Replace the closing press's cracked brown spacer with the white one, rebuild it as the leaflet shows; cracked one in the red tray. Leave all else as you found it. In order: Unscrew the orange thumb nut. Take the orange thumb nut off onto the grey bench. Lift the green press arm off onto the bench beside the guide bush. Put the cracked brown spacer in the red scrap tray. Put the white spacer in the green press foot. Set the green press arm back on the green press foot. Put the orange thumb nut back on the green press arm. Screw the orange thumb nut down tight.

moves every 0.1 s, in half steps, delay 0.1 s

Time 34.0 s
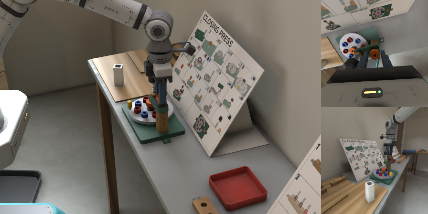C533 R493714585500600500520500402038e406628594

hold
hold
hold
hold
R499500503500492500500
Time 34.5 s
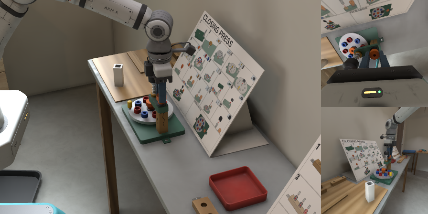C533 R493714585500600500520500402028e405627594

R499500503500456500500
R499500503500416500500
R499500503500392500500
R499500503500386500500
R500500504500384500500
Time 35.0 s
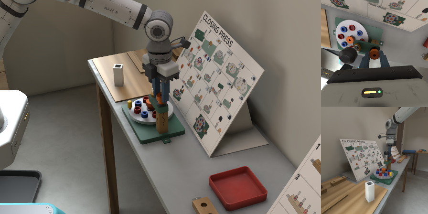C533 R493714585500600500570500429028e405627594

R500500504498384501500
R500500504498386501500
R498500505501386502500
R498500505501386502500
R498500505501384502500
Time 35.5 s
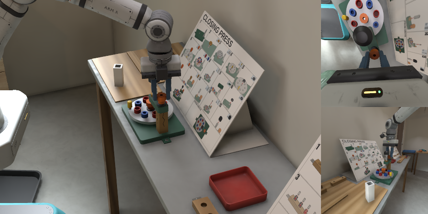C533 R494714585500600500598500520028e405627594

R497500503501384502500
R497500503499386503500
R497500503499386503500
R497500503499386503500
R497500503499384503500
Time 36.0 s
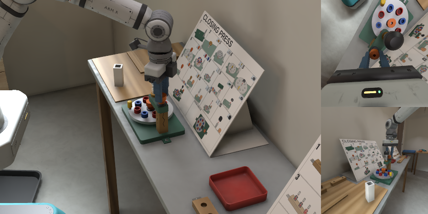C533 R494714585501600500546500589028e405627594

R496498501499384503500
R496498501498386501500
R496498501498386501500
R496496501498386501500
R496496501498384501500
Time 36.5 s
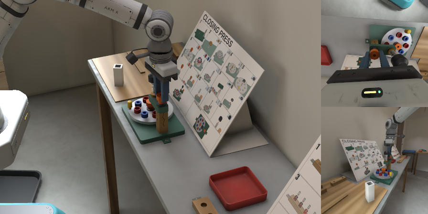C533 R494714585500600500442500582028e405627594

R496496501498384501500
R496494501498386501500
R498494501500386500500
R498492501500386500500
R498492501498386501500
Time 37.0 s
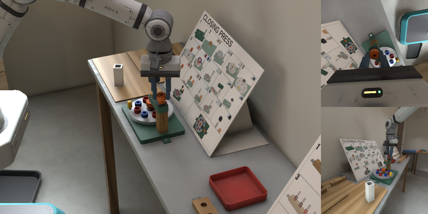C533 R494714585500600500400500496028e405627594

R498492501498394501500
R498496501500430500500
hold
R500500500500494500500
hold
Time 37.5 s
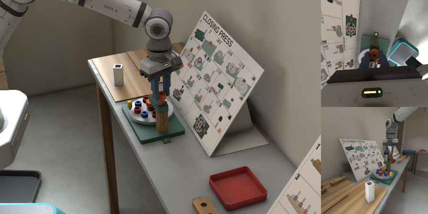C533 R493713585501600500420501440028e405627594

hold
R501474497500502500500
R506454489500506500500
R528462461500518500500
R550496436500532500500
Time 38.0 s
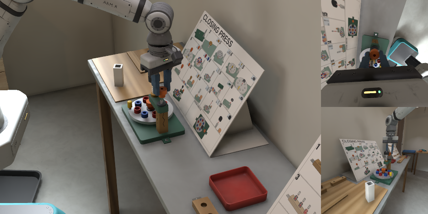C533 R494707584501600500419500441028e404627594

R561536425501536502500
R553564432500532500500
R534588455499522498500
R515606479
R503610497
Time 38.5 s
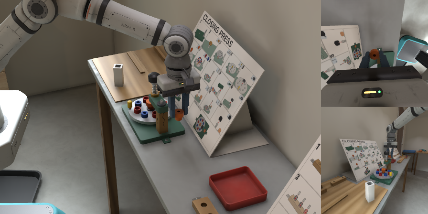C533 R506721569500600500407500463028e417638586

R500600500
R500576500
R498554501
R498536501
R498528501500500500524
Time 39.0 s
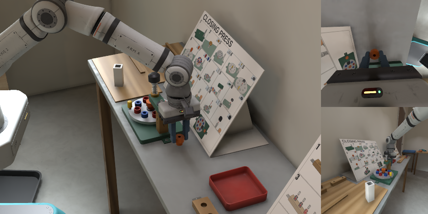C533 R506741569500600500407500463028e423645585

R500516500
R500506500
hold
hold
hold
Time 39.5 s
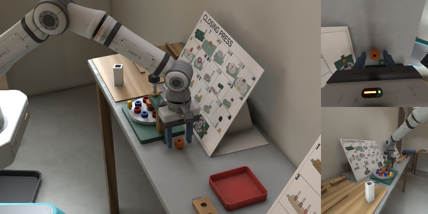C533 R506744569500600500407500463052e424646585

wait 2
R500470500
R500438500500500500503
R500408500
R498398501
R497390503503502501500
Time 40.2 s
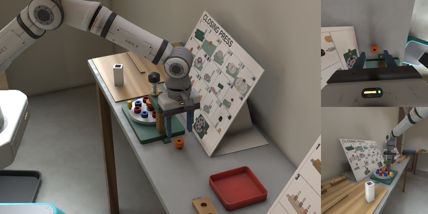C533 R506731569500600500407500463055e421642585

R490394512508502503500
R468418538523500510500
R446448566538500515500
R438488578543500518500
R444520573538500515500
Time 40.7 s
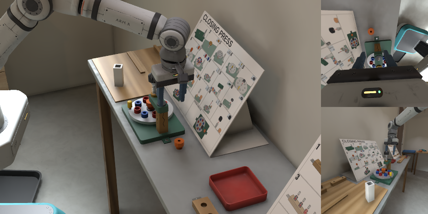C533 R499711578493598518407500464055e415636586

R463546553525500510500
R480554531
R492550518
R496538512501500502460
R498520507500500500460
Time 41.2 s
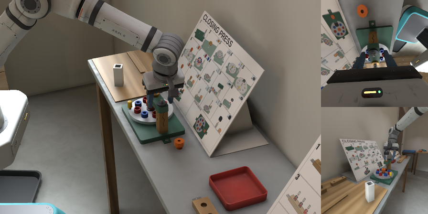C533 R492721588488594532407500464055e413635587

R498508501500500500460
R498500501500500500460
R497500499500500500466
hold
hold
hold
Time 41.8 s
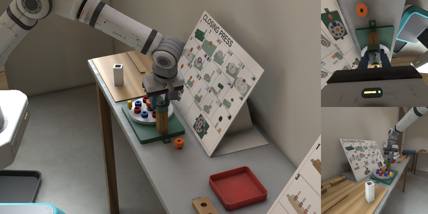C533 R492723589488594532407500464033e414635587

R497486499505500502500
R497470499510500505500
R497448499
R498434501
R499424498
R502424493
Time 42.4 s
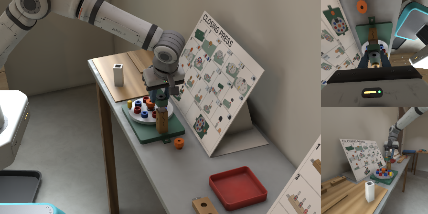C533 R492715588486592536407500464033e413634586

R505440468
R509460439
R512484410
R515498394
R514508387
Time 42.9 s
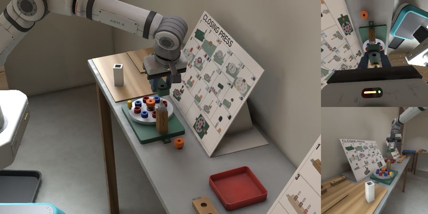C533 R494702577486592536407500464033e413636582

R514514392
R511528412
R508540437
R505552462
R502556478
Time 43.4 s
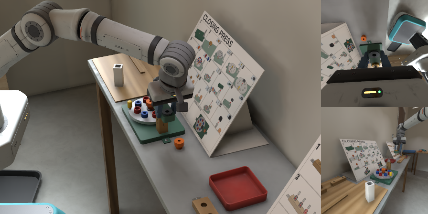C533 R497707555486592536407500464033e420647569

R500560489
R499560496
R499562498
R500560500
R498562501
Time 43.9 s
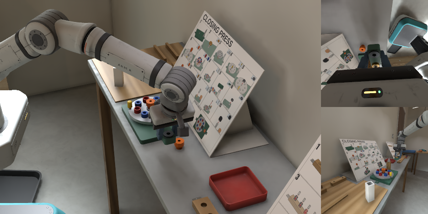C533 R497724550486592536407500464033e422651566

R498560501
R498554501
R500546500
R500538500
R500532500
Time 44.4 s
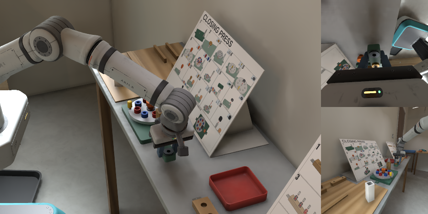C533 R497739550486592536407500464033e425655565

R499526498
R498526501500500500521
R498516501
hold
hold
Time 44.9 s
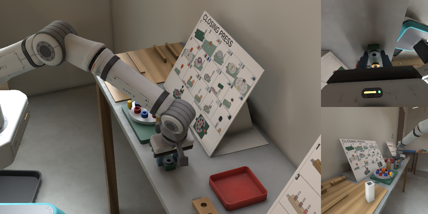C533 R497746550486592536407500464042e426658565

hold
hold
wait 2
R499468498
R500434496
R502400495
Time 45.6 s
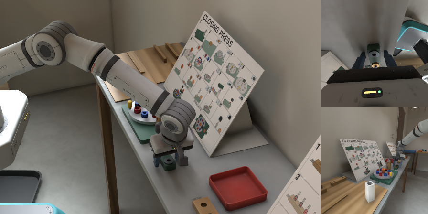C533 R497746550486592536407500464054e426657565

R502390495
R501386504492500497500
R499394515480500493500
R496422540463498487500
R495454560445498480500
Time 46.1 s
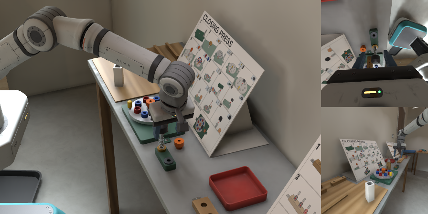C533 R498718551489595530407501464054e420647569

R491480572437500475500
R489488573434500474500
R491492570435500476500
R494492573435500476500
R493494576434498474500
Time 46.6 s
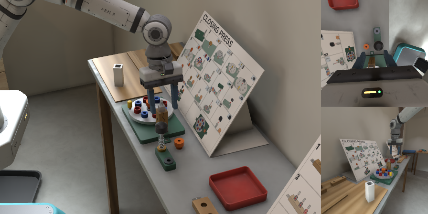C533 R495711567508597478407500464054e403626592

R491502572437498475500
R493534559449500479500
R497568542464500484500
R499584520480500493500
R498578507
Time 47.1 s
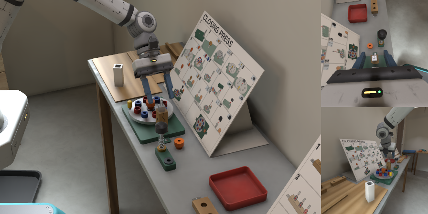C533 R494717583525573437407500464054e402625608

R498562501
R499546498500500500460
R500524500500500500460
R500508500502500499460
R500500500502500499460
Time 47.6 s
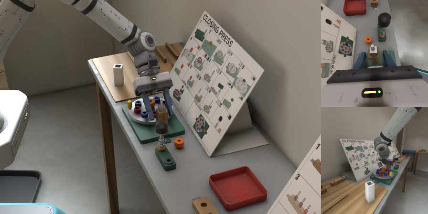C533 R494731584525570434407500464051e409630611

R499498498500500500463
hold
hold
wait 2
R500478500
R500454500
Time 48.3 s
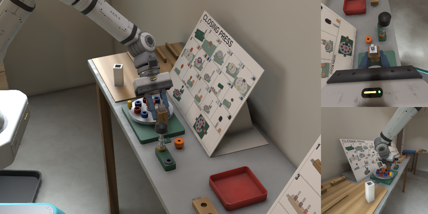C533 R494732584526571434407500464029e409630610

R499426498
R499414498
R500406500
R499404498
R502404495503504501500
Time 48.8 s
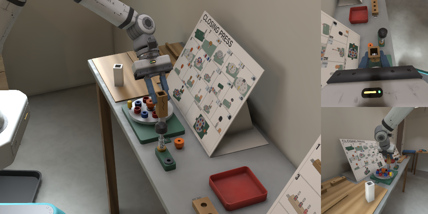C533 R494715584526571434407500464029e401624609

R506412487507508502500
R516444464522522507500
R525480441536538510500
R534508427544546509500
R537518428547548505500
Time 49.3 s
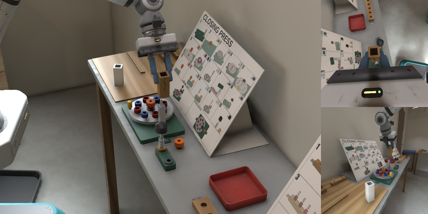C533 R495697579517578440404500474029e400624604

R537520430549548500500
R539520429549548498500
R542520430548548492500
R544518431547548488500
R545516429547548484500
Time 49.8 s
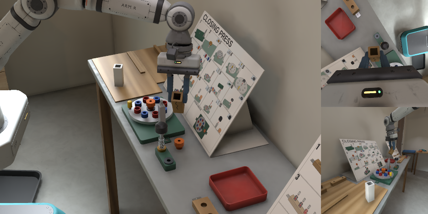C533 R506702560496598480402500520029e417638588

R548516430546548480500
R550514429545548476500
R552512429541548473500
R553512426537548469500
R555512425536548465500
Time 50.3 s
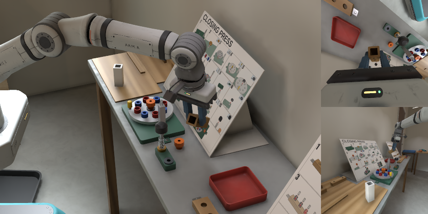C533 R519706542513597519419500559029e426656567

R557516425532550462500
R561528425530548461500
R564550432524544463500
R564570443519538465500
R554586467512528476500
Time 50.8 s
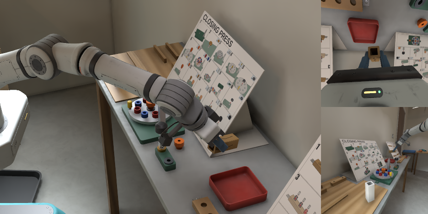C533 R534712523552580531449500586029e424663554

R542586486505516485500
R529570502
R517552506499502498500
R507524506
R501508504
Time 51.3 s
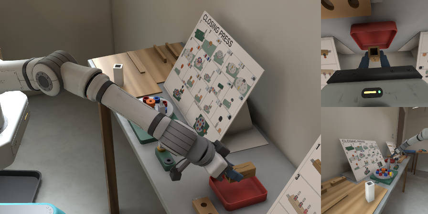C533 R543731519565571527462500592029e427673551

hold
hold
R501520502
R501540502
R501550502
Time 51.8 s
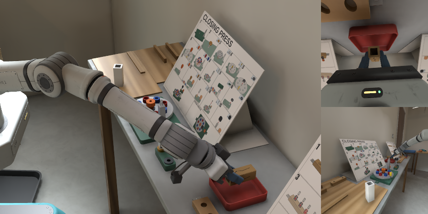C533 R544734520565571527462500592029e428674551

R500540500
R498528501
R500524500500500500514
R500514500
hold
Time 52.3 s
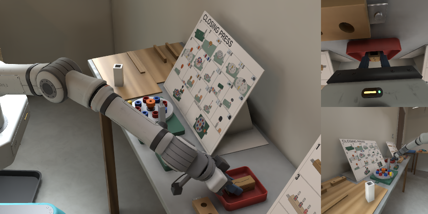C533 R544743520565571527462500592034e429678550

R498498501
hold
hold
R492470497
R481440495
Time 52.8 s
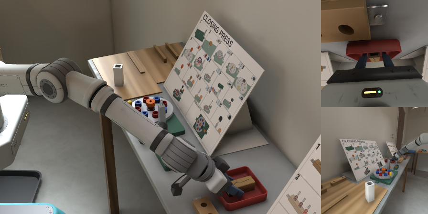C533 R544743520565571527462500592043e429678550

R466410500498498501500
R459408516497494503519
R451418545497488508500
R444438573496484512500
R443452591494480513500
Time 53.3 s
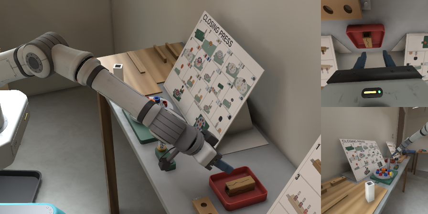C533 R536725523563573528458501591049e422661554

R442462595492478514500
R443466597492476514500
R441468598492478514500
R442470600491478514500
R440472600491476514500
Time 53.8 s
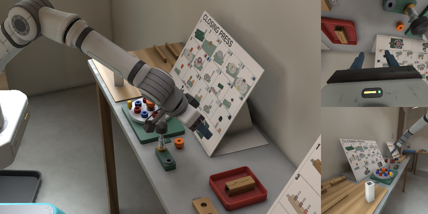C533 R521715546549581533443501582062e413641567

R442476600491476514500
R440480600490476512500
R440484600488478513500
R440488600488478513500
R440492600489476511500
